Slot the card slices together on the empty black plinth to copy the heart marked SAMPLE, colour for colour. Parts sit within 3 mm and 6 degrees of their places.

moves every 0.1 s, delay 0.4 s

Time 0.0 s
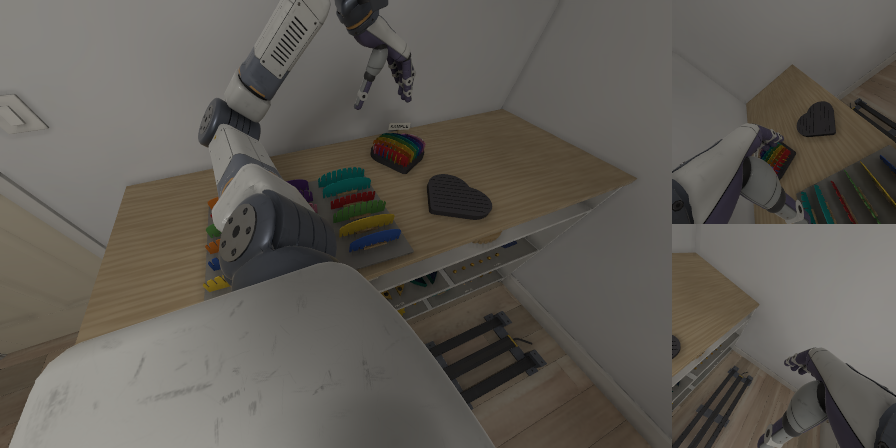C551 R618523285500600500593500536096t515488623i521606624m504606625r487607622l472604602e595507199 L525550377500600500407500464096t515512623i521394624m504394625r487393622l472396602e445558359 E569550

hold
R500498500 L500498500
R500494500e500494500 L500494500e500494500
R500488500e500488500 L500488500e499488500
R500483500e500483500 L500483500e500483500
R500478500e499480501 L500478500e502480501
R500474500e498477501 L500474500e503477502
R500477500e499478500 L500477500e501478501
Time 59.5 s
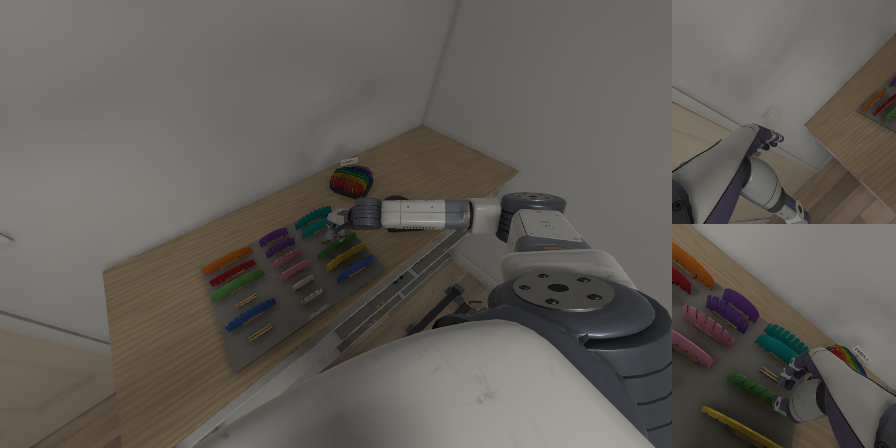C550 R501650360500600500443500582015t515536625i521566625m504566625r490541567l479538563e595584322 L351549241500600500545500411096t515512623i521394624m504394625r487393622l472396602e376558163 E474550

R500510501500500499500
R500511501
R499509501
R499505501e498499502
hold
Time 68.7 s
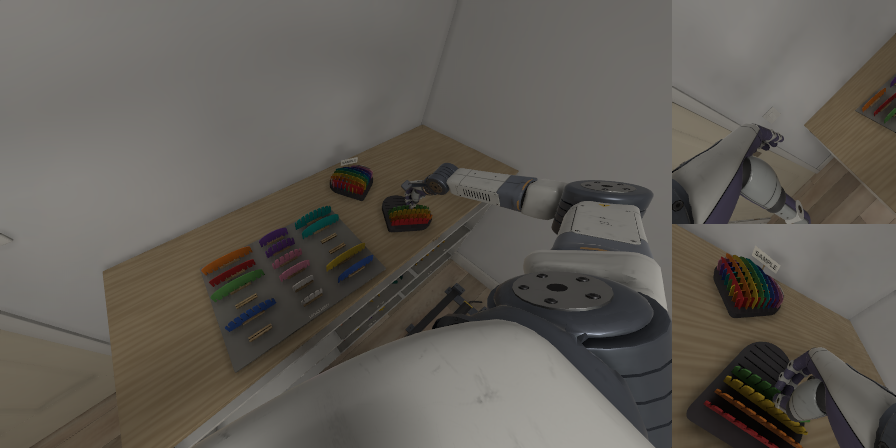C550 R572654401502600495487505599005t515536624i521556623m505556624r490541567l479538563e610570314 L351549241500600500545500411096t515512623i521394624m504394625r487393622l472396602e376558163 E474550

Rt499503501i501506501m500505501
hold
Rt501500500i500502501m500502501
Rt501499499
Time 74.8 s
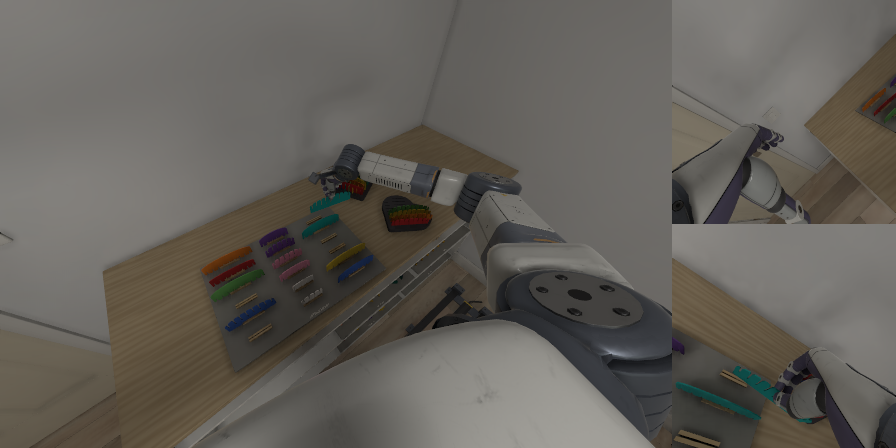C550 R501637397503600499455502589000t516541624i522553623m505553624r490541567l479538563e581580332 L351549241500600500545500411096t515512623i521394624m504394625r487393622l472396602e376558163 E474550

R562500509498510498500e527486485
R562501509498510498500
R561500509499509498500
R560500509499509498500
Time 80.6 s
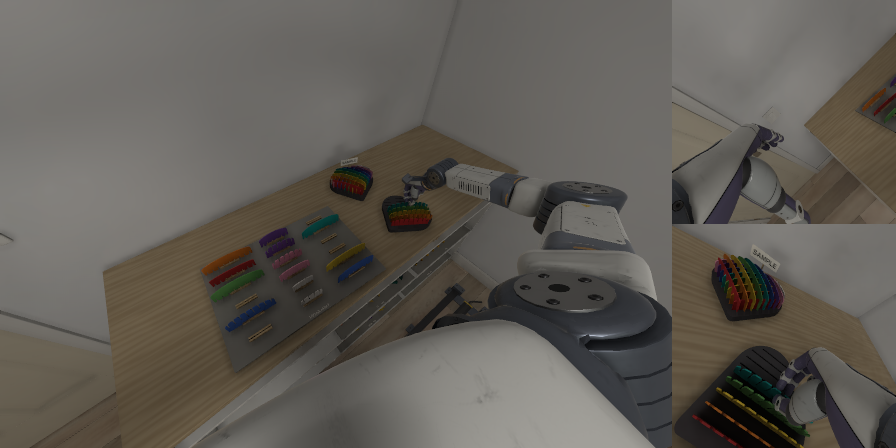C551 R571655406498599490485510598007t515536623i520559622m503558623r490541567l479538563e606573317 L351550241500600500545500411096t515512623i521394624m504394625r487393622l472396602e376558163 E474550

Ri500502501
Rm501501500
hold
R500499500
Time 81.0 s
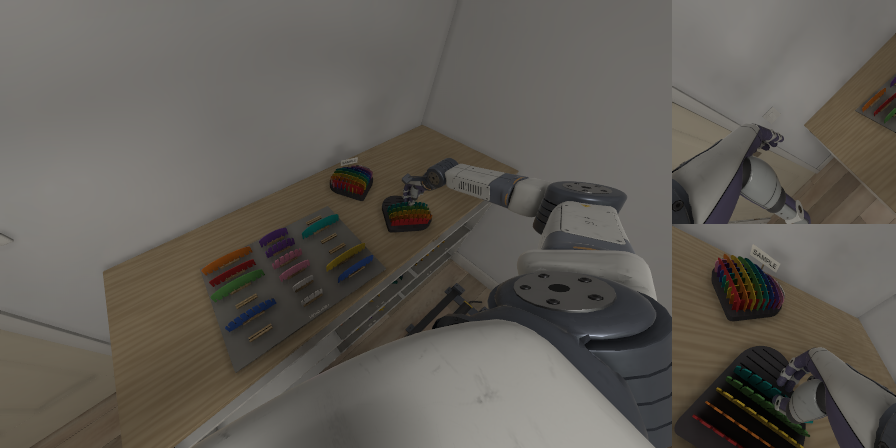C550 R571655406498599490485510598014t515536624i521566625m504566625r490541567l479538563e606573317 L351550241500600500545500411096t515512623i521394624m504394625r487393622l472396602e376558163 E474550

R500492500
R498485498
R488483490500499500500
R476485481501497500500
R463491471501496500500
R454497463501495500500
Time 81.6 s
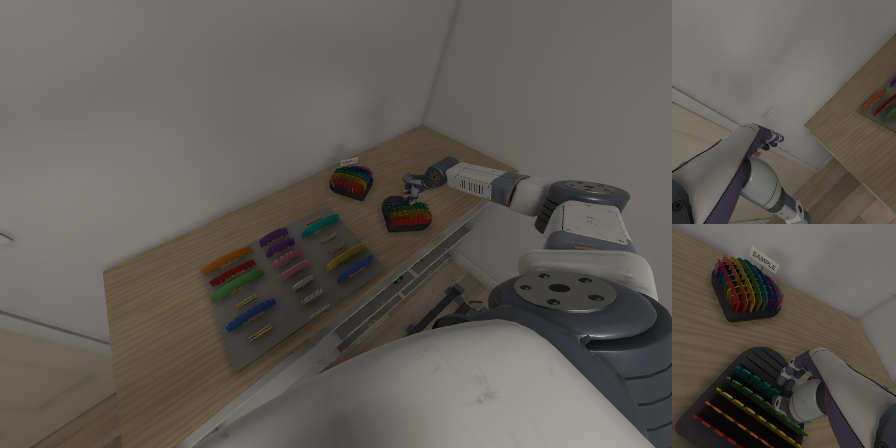C551 R570651405498599490485510598015t515536624i521566625m504566625r490541567l479538563e607572316 L351550241500600500545500411096t515512623i521394624m504394625r487393622l472396602e376558163 E474550

R449501459501495500500
R449502459500495500500
R449501460500495501500e495506504
R448501459501494501500e492509506
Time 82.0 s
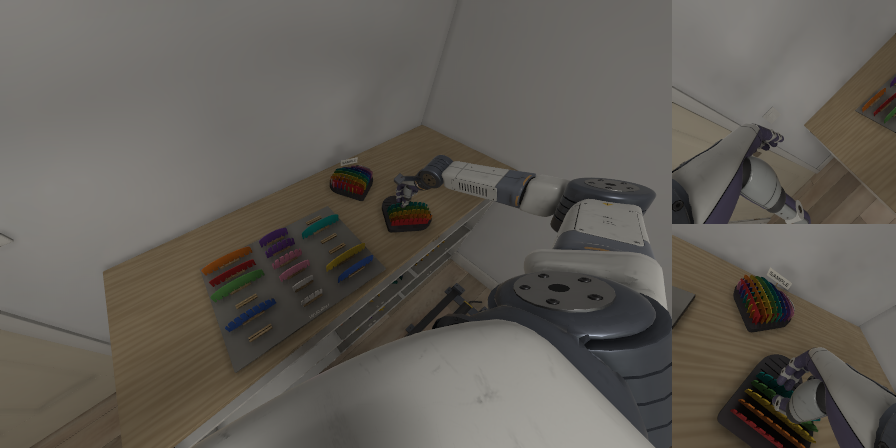C550 R553648392499600492478508597015t515536624i521566625m504566625r490541567l479538563e611569314 L351550241500600500545500411096t515512623i521394624m504394625r487393622l472396602e376558163 E474550

R448501459501494500500e488514508
R450502459500495500500
R450502459501495500500
R449501459501495500500
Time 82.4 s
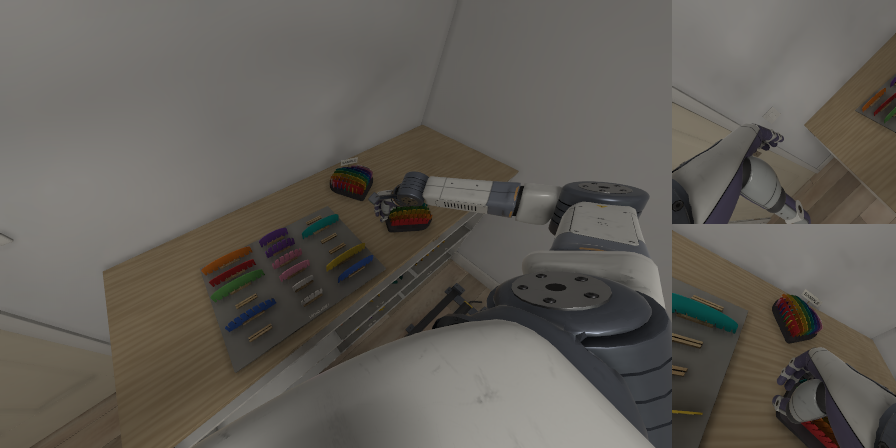C551 R534648376499600493472506596015t515536624i521566625m504566625r490541567l479538563e609572315 L351549241500600500545500411096t515512623i521394624m504394625r487393622l472396602e376558163 E474550

R449501459501495500500
R449501459501494500500e466526512
R449501459501494500500e461527512
R449501460501495500500e457528510
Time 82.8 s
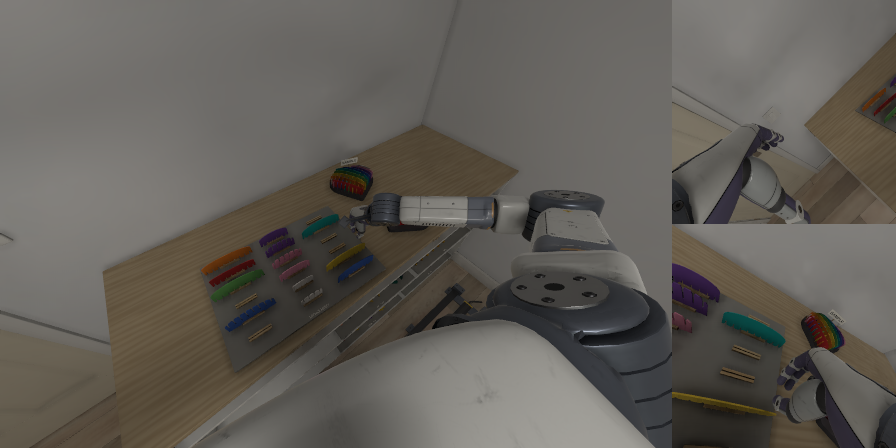C550 R512649358500600495465505593015t515536624i521566625m504566625r490541567l479538563e601582319 L351549241500600500545500411096t515512623i521394624m504394625r487393622l472396602e376558163 E474550

R448501459501495500500e452529507
R449501460501495500500e449527504
R450501459501495500500e447526501
R450501460501495500500e445523498
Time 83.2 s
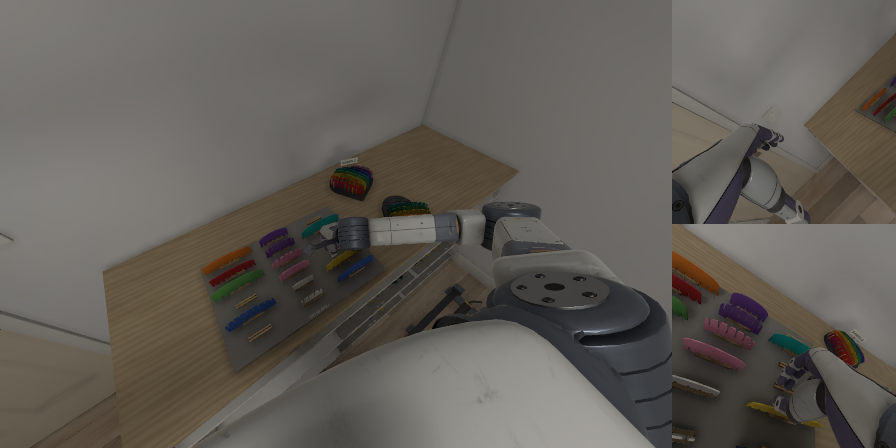C551 R490649340500600496457503590015t515536624i521566625m504566625r490541567l479538563e584594323 L351549241500600500545500411096t515512623i521394624m504394625r487393622l472396602e376558163 E474550

R449501460501494500500e443520494
R450501460501494500500e443517490
R455501463501495500500e448513488
R460500467501496500500e454509487
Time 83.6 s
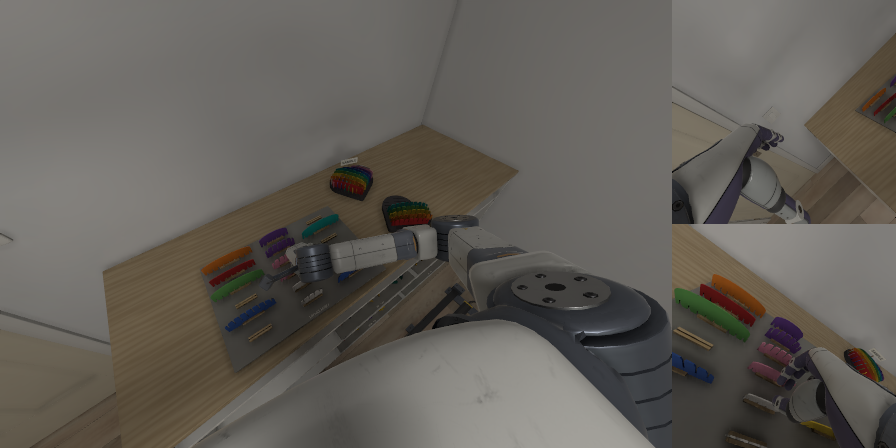C551 R465650320500600498450502586015t515536624i521566625m504566625r490541567l479538563e561605324 L351549241500600500545500411096t515512623i521394624m504394625r487393622l472396602e376558163 E474550

R469500474e465505489
R478500483500498501500
R490501492
hold
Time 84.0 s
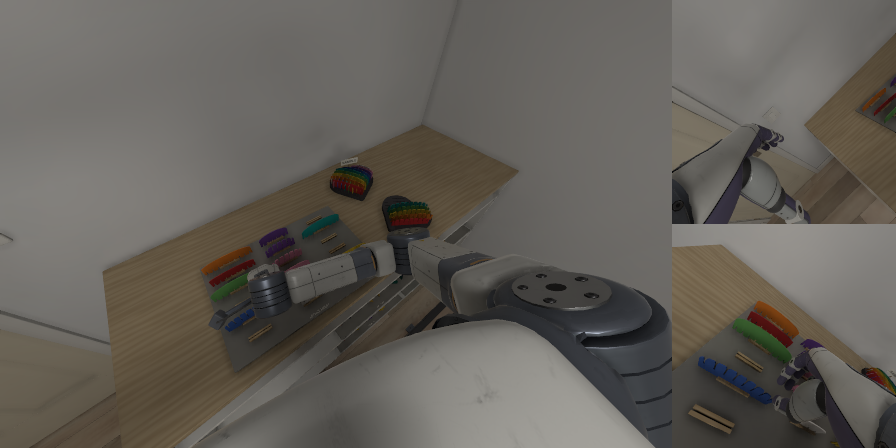C550 R448650307501600500444501583015t515536624i521566625m504566625r490541567l479538563e538611319 L351549241500600500545500411096t515512623i521394624m504394625r487393622l472396602e376558163 E474550

R500500500500500500500
hold
hold
R499506500
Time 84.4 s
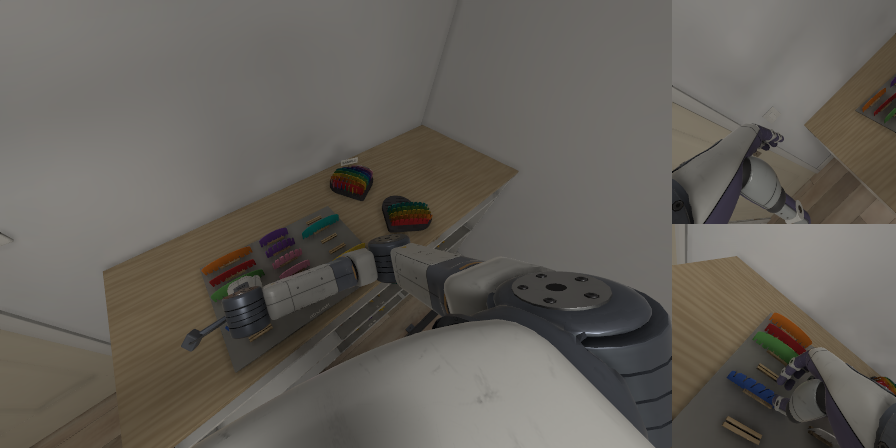C551 R442650302500600500443500582015t515536624i521566625m504566625r490541567l479538563e532612317 L351550241500600500545500411096t515512623i521394624m504394625r487393622l472396602e376558163 E474550

R499511500
R499512501
R498510502
R499506502
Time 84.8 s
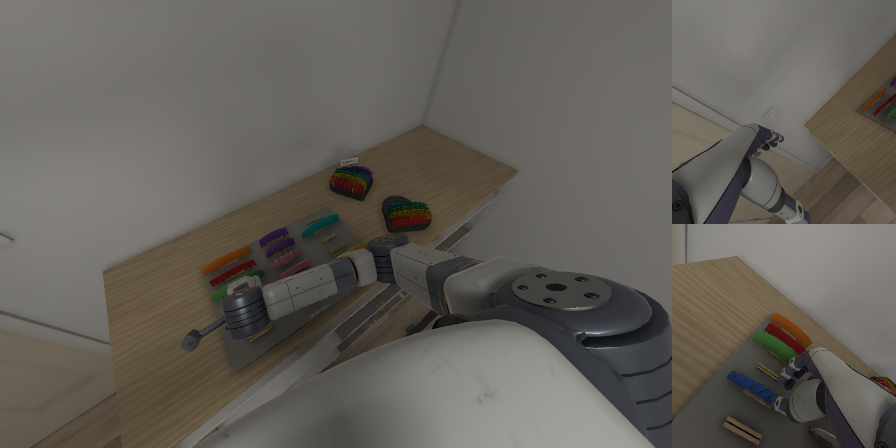C550 R442651302500600500443500582015t515536624i521566625m504566625r490541567l479538563e532612316 L351550241500600500545500411096t515512623i521394624m504394625r487393622l472396602e376558163 E474550

hold
R500500500
hold
Rt501507499i500496501m499496501
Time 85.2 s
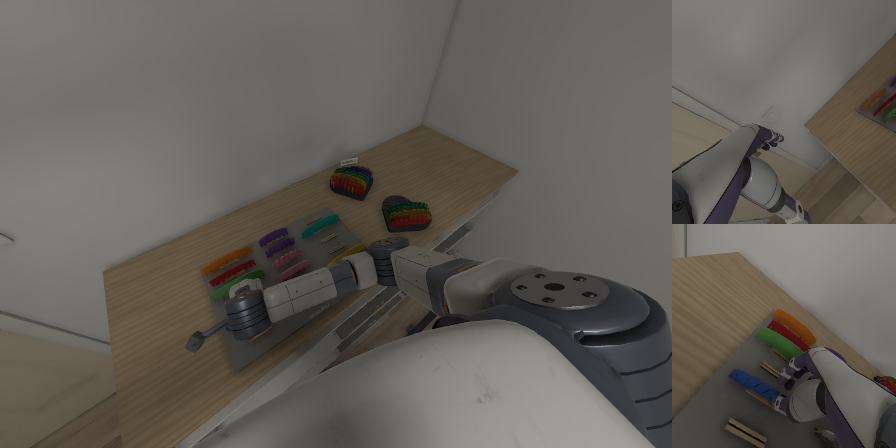C551 R441655302500600500443500582015t515536624i521566625m504566625r490541567l479538563e532613315 L351550241500600500545500411096t515512623i521394624m504394625r487393622l472396602e376558163 E474550

Ri501493499
Ri501492498m499496501
Rt500502499i500492497m500495499
Rt499503499i499493498m501494499
Rt499503498i499494498m501494498
Rt499504498i499494498m500494499
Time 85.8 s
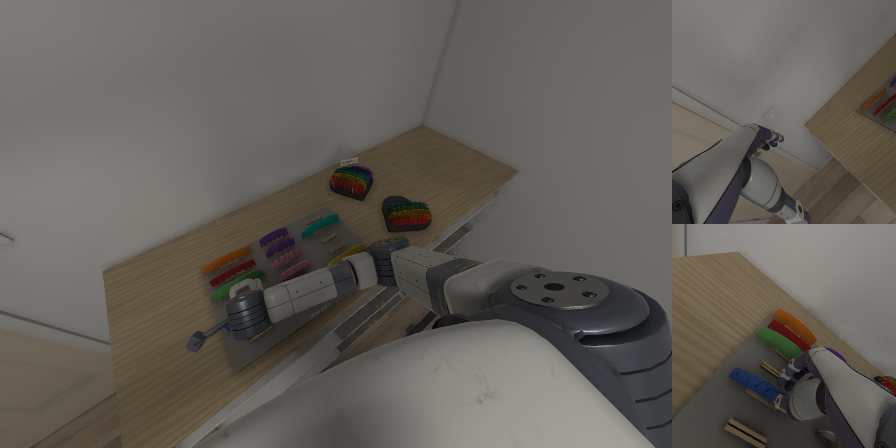C550 R441655302500600500443500582005t516542624i522561625m503563626r490541567l479538563e532613315 L351550241500600500545500411096t515512623i521394624m504394625r487393622l472396602e376558163 E474550

Ri499493498m500495499
Rt500507498i500493498m500494499
Rt501509497i500492497m501494498
Rt502512497i500492497m501493497
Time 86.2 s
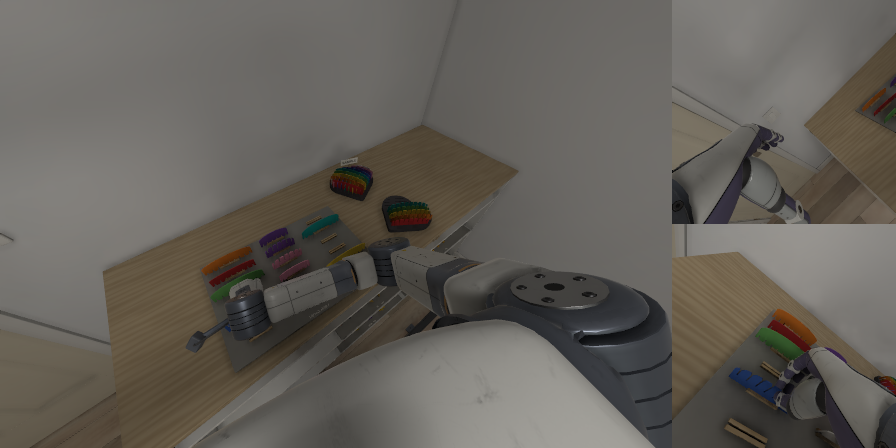C550 R441655302500600500443500582000t515542623i521556623m504557625r490541567l479538563e532613315 L351550241500600500545500411096t515512623i521394624m504394625r487393622l472396602e376558163 E474550

Rt503513496i500492496m501493496
hold
R500499500
R500493500t500503499i498493497m499499499
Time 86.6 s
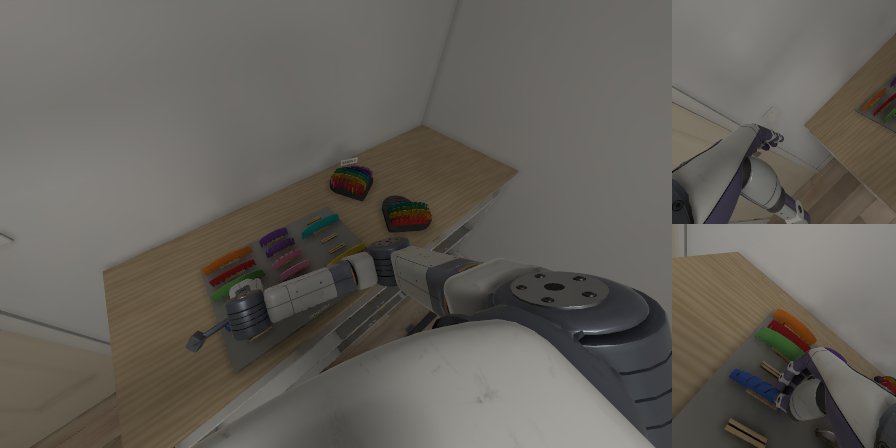C550 R441655302500600500443500582000t515541624i521553623m504553625r490541567l479538563e532613315 L351550241500600500545500411096t515512623i521394624m504394625r487393622l472396602e376558163 E474550

R500484501t499506497m499498498
R504473504t499508496i498492496e498491509
R510466509500502500500t500511495m499497497e502488513
R526472521500504499500t501515494i499492496m500496497e519489516
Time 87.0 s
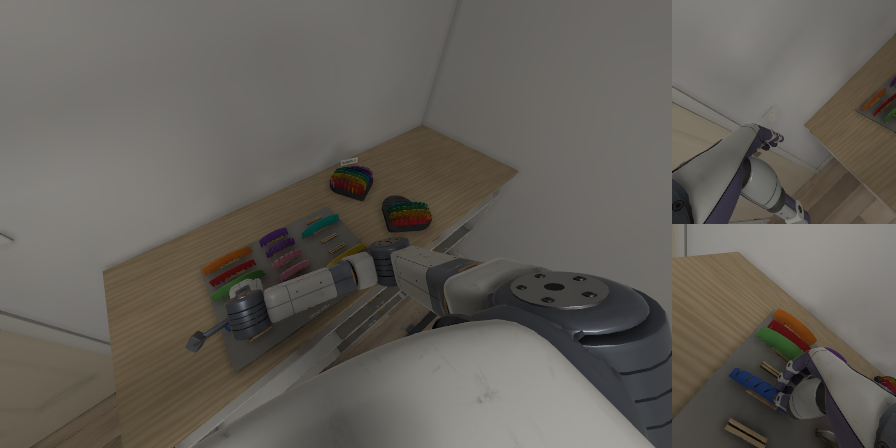C550 R441655302500600500443500582000t516541624i523553623m505553624r490541567l479538563e532613315 L351550241500600500545500411096t515512623i521394624m504394625r487393622l472396602e376558163 E474550

R540484532499505498500t502516494m501495497e538490516
R547492539499505499500e550489515
R549497541499505499500e555487512
R550499540499506498500e556485508
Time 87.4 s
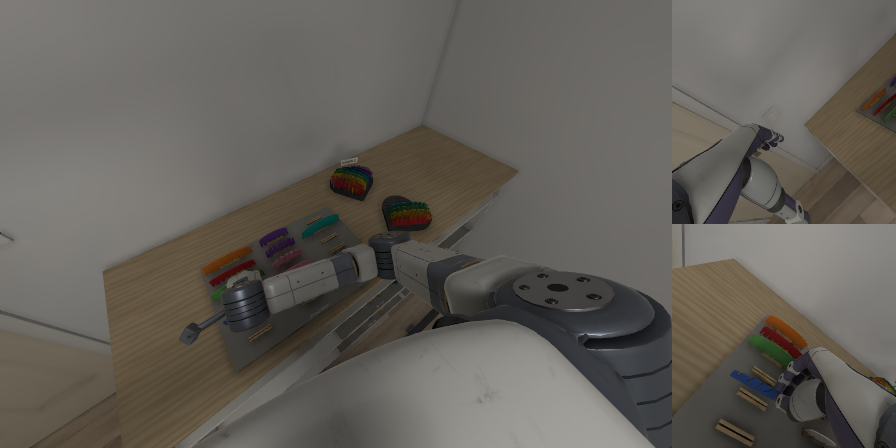C550 R447642307500600500445500584000t515540623i521552622m503553623r490541567l479538563e535609321 L351550241500600500545500411096t515512623i521394624m504394625r487393622l472396602e376558163 E474550

R549499540499506498500e555482504
R548499540499506499500e554480501
R549500540499506499500e552478498
R549500540499505499500e549476495
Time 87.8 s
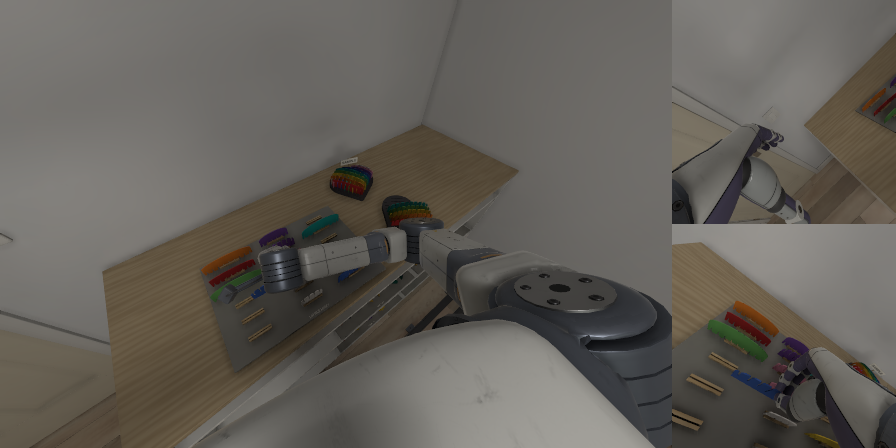C551 R467639324502600498452502588000t515540623i520552622m504553623r490541567l479538563e558603326 L351549241500600500545500411096t515512623i521394624m504394625r487393622l472396602e376558163 E474550

R548499540499505499500e545474493
R548499540499506498500e541474492
R549499541500506498500
R549499540500506499500
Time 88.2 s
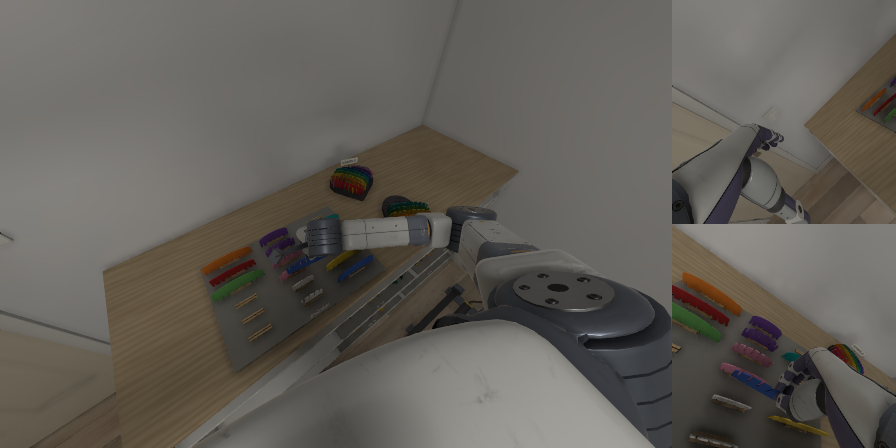C550 R489639342503600497460505591000t515540623i520552622m504553623r490541567l479538563e581593325 L351549241500600500545500411096t515512623i521394624m504394625r487393622l472396602e376558163 E474550

R549499540499506499500
R549499540499505499500
R549499540500505499500
R549499541500506499500
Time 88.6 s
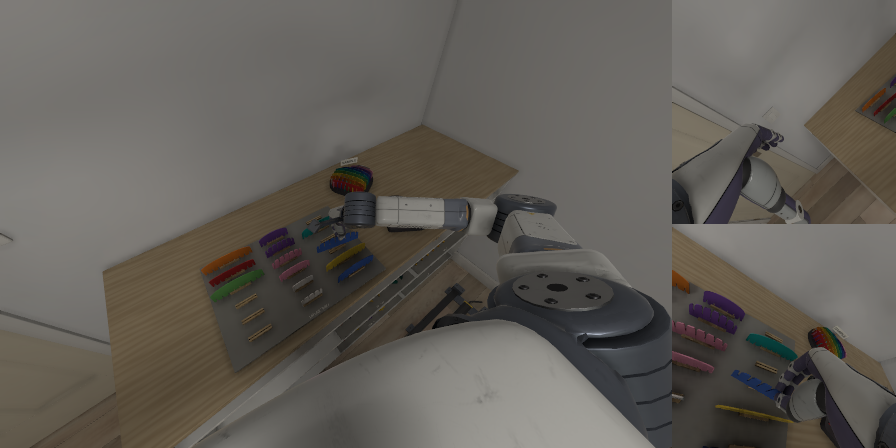C550 R508639357505600495467506594000t515540623i520552622m504553623r490541567l479538563e598582321 L351549241500600500545500411096t515512623i521394624m504394625r487393622l472396602e376558163 E474550

R549499541499506499500
R549499540499506499500e509485496
R548499540500506499500
R548499540500506499500
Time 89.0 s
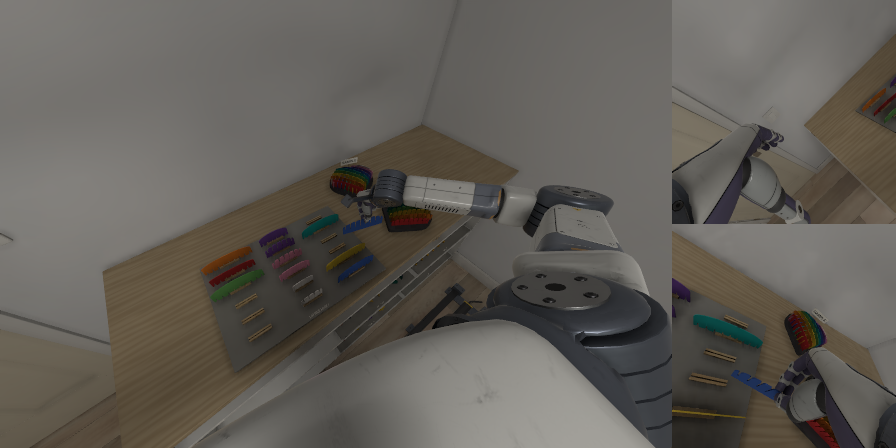C550 R529638375506600494475508596000t515540623i520552622m504553623r490541567l479538563e607574316 L351549241500600500545500411096t515512623i521394624m504394625r487393622l472396602e376558163 E474550

R549499540500505499500
R544498536500505499500
R538499531500505498500
R529500525
